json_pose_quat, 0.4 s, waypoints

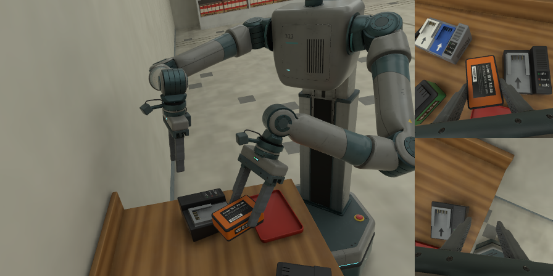R 707 -155 156, 15 -8 -99, -50 -87 -1, 62. L 742 111 105, 49 -18 -85, -34 -94 0, 75. Camera 1196 489 684, -61 -61 -50, -63 76 -16
{"right": {"position": [0.707, -0.155, 0.156], "rotation": [0.018, 0.962, -0.258, 0.084], "gripper": 0.062}, "left": {"position": [0.742, 0.111, 0.105], "rotation": [0.050, 0.948, -0.166, 0.268], "gripper": 0.075}}

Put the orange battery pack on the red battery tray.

{"left": {"position": [0.694, 0.110, 0.099], "rotation": [-0.021, 0.959, 0.076, 0.272], "gripper": 0.064}}
